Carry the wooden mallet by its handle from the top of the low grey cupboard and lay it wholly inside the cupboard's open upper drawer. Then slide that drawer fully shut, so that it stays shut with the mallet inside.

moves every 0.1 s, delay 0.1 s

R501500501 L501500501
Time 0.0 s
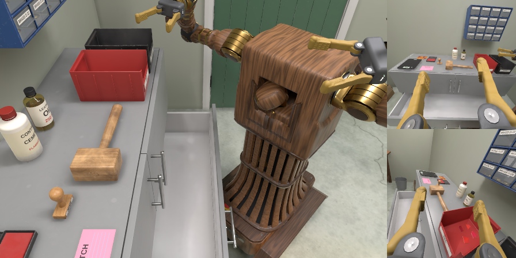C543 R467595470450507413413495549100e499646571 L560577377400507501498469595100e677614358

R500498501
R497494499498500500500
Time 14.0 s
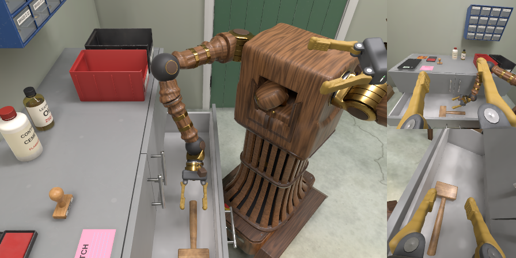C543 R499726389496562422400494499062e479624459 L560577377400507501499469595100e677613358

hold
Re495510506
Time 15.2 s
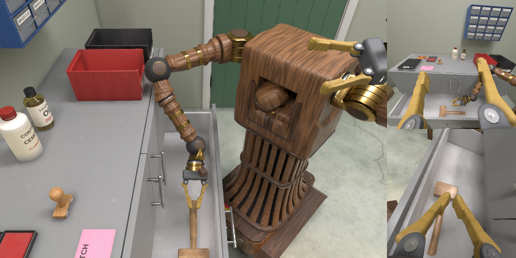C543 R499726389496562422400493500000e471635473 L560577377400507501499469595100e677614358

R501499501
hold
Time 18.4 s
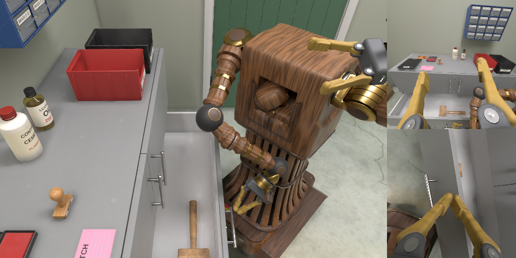C543 R537737392434565463425447541000e515659437 L560577377400507501498469595100e677614358

R490542502500501501500e504536519
R480530502
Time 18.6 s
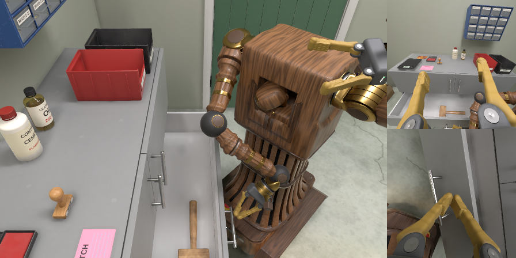C543 R537747392432564465427446541000e519671441 L560577377400507501499469595100e677614358

R473518502
R467507501 L501499501
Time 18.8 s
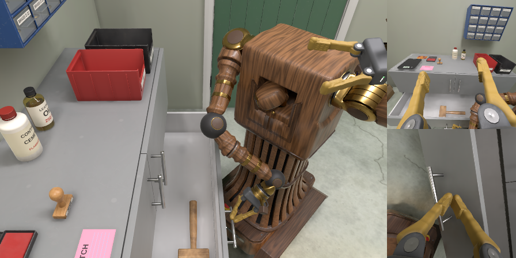C543 R534751392432564465427445542000e519673442 L560577377400507501499469595100e677614358

R461502501499500501500
R456499500499501502500
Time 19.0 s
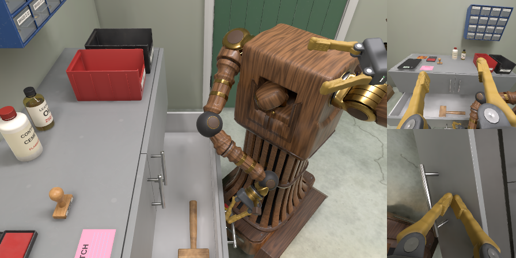C543 R528752392433565464426446541000e514672444 L560577377400507501499469595100e677614358

R443499500499503504500
R441499500498503504500
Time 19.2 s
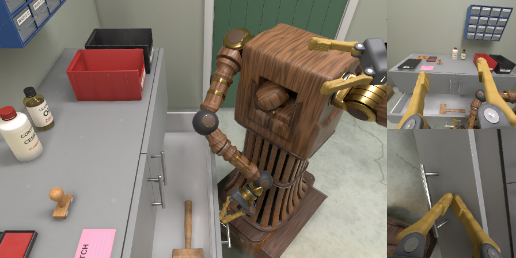C543 R519752392431563464428445542000e509670445 L560577377400507501499469595100e677614358

R444499501498502504500e476489508
R446498501498502504500e479489507
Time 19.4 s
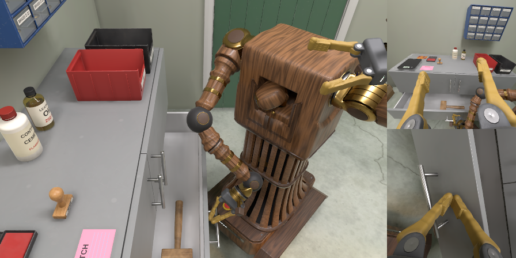C543 R510752392429561464430444544000e505669447 L560577377400507501499469595100e677614358

R445498501498503504500
R444498501498503504500
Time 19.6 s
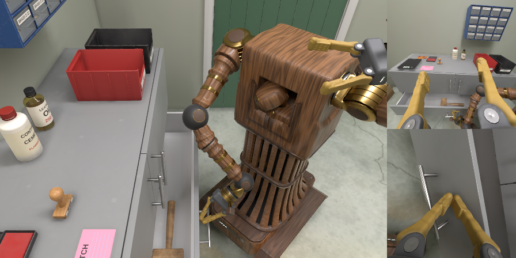C543 R504752392428560464431443545000e503667447 L560577377400507501499469595100e677614358

R444497501498503504500
R445497502498502504500
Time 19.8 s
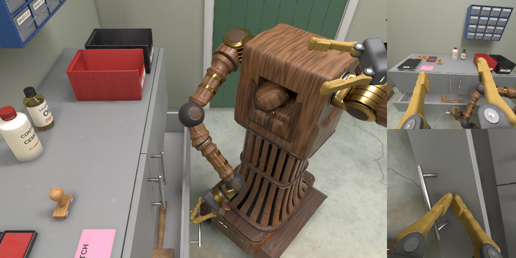C543 R495752392426558465433442546000e500666449 L560577377400507501499469595100e677614358

R445497502498503504500
R449497502
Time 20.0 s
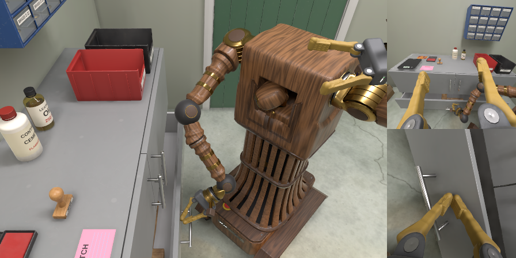C543 R486752392425556465434442547000e497665451 L560577377400507501499469595100e677614358

R456497502499502503500
R466497502
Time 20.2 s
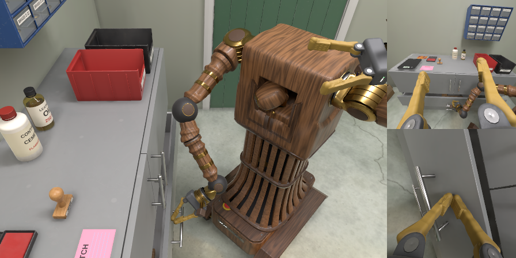C543 R477752392424555465436441549000e494664453 L560577377400507501499469595100e677614358

R475497502
R480497501500501501500
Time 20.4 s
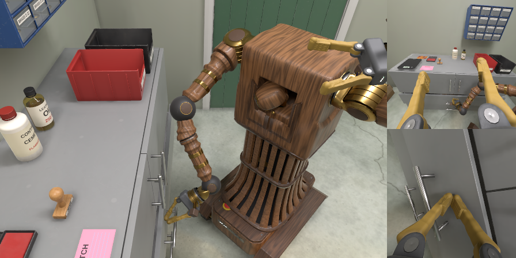C543 R471752393423554465436440549000e492663455 L560577377400507501499469595100e677614358

R482497501
R486498501
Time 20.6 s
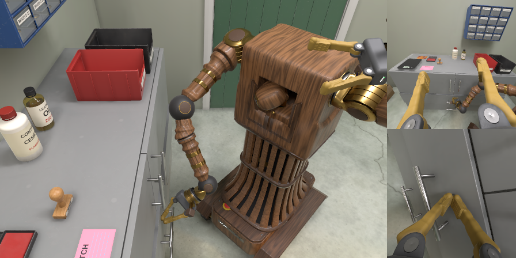C543 R467752393422553466437440549000e491663455 L560577377400507501499469595100e677614358

R494499501
R502498501
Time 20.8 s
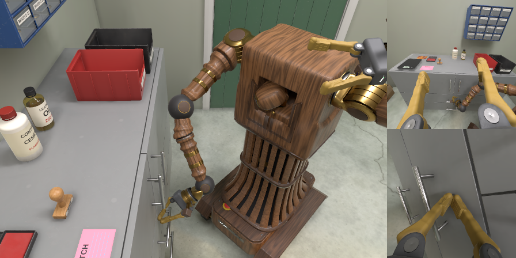C543 R467752393423553466437440549000e491663455 L560577377400507501499469595100e677614358

R510497501
R518496501
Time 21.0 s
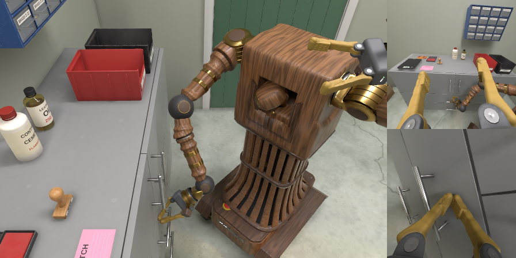C543 R467752393422553466437440549000e491662455 L560577377400507501499469595100e677614358

R525495501
R521496501
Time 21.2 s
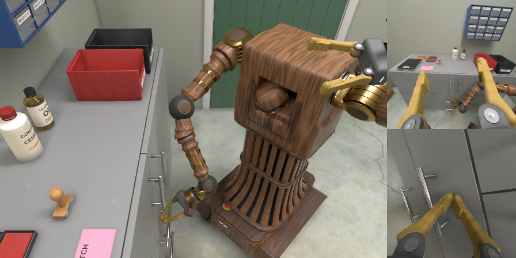C543 R471751393422553466437440549000e492662454 L560577377400507501499469595100e677614358

R513497501
R506499501
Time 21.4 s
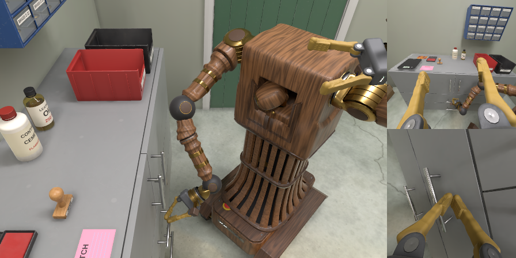C543 R474750393422553466437440549000e492663454 L560577377400507501499469595100e677614358

hold
hold
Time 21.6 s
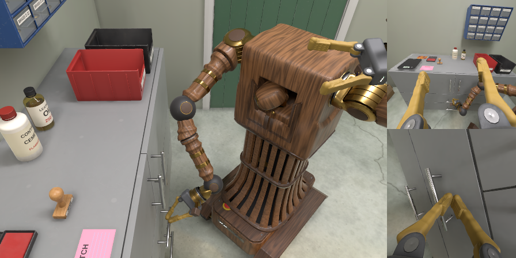C543 R474751393422553466437440549000e492663454 L560577377400507501499469595100e677614358

hold
R507496501500500500540
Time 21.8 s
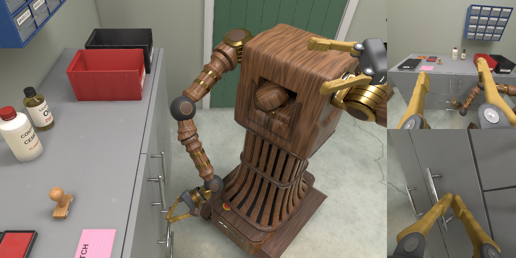C543 R474751393422553466437440549000e492663454 L560577377400507501499469595100e677614358

R514492501500500500540
R525488501499500500540
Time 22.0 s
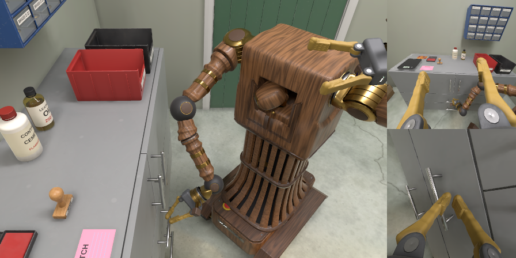C543 R476750393423553466437440549022e493662453 L560577377400507501499469595100e677614358

R532485501500500500540
R537483501500500500540
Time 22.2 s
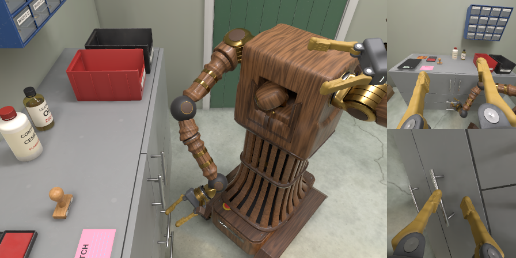C543 R481748393423553466437440550062e493662452 L560577377400507501499469595100e677614358

R538482501500500501538
R533485501
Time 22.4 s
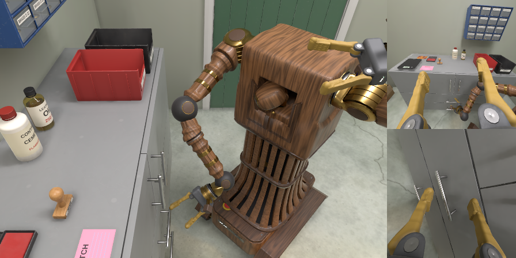C543 R486745393423553466437440549084e494661451 L560577377400507501499469595100e677614358

R525489501
R514493500
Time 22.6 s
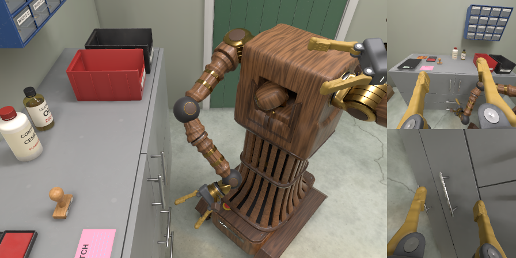C543 R493742393422553466437440549100e496661449 L560577377400507501499469595100e677614358

hold
hold
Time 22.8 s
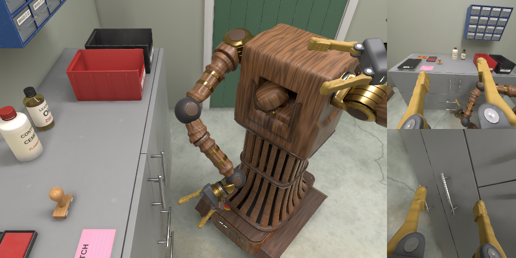C543 R494742392422553466437440550100e497660448 L560577377400507501499469595100e677614358

R501499501
hold
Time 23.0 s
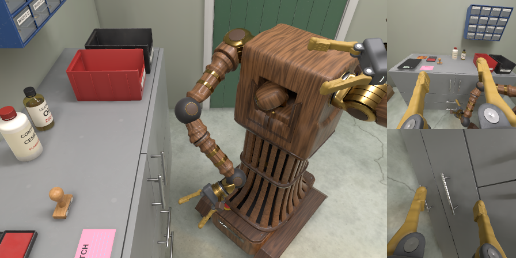C543 R494742392422553466437440550100e497660448 L560577377400507501499469595100e677614358

hold
hold
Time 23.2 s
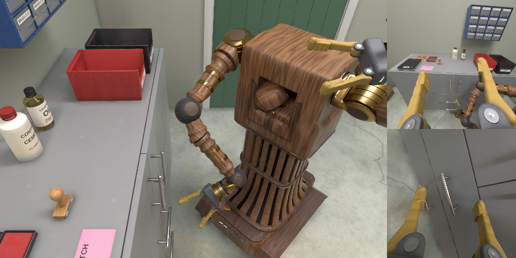C543 R494742392422553466437440550100e497661448 L560577377400507501499469595100e677614358

hold
hold
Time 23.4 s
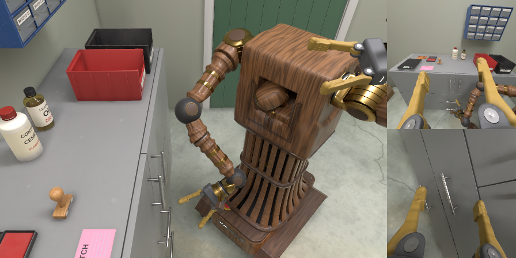C543 R494742392422553466437440550100e497661448 L560577377400507501499469595100e677614358

hold
hold
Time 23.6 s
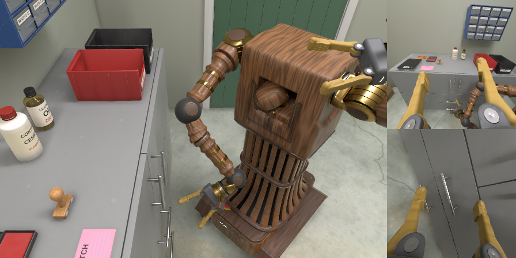C543 R495742392422553466437440550100e497661448 L560577377400507501499469595100e677614358

hold
hold
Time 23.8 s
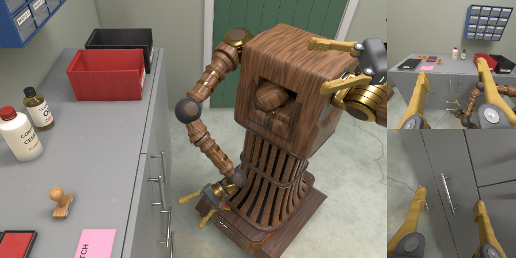C543 R495742392422553466437440550100e497661448 L560577377400507501499469595100e677614358

hold
hold
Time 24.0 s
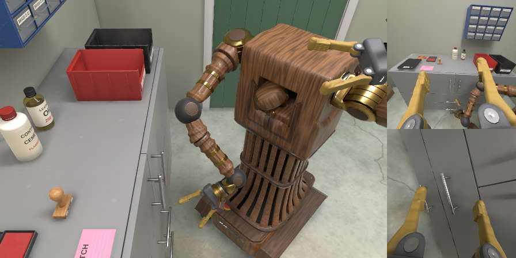C543 R494742392422553466437440550100e497661448 L560577377400507501499469595100e677614358

hold
hold
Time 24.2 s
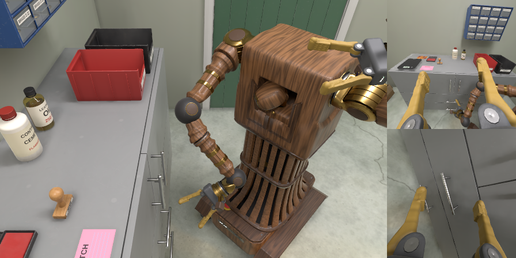C543 R494742392422553466437440550100e497661448 L560577377400507501499469595100e677614358

done
